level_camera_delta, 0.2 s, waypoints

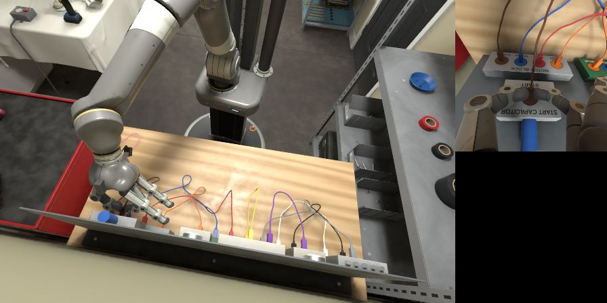R -269 647 144, -2 87 -49, 99 -3 -11, 6, tips 0 -16 157, 30 121 160, 0 13 160, -30 126 155. Base. Camera 1666, 3 89 46, 100 -3 0

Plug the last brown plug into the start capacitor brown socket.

R500501501500500500503t500497500i500500501m500502500r500500500 B500500500
